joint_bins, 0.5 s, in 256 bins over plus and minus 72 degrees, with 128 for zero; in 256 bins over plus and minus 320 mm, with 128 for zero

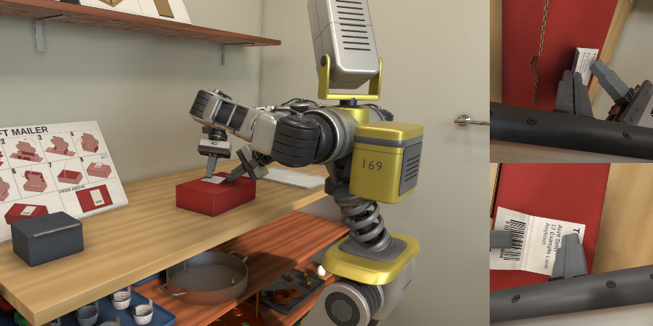R joints 93 17 -102 57 129 -74 -85, 535 -23 952, -19 48 -86, 89 45 6, 0. L joints 100 -5 -112 103 -128 97 32, 449 -39 955, 76 21 -61, 61 6 79, 0. Torso joints 400. Base. Camera -361 889 1274, 62 -76 -21, -77 -63 3

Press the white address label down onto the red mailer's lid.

128 128 128 127 128 128 128 0 129 128 129 129 129 129 128 35 128 128 128 128
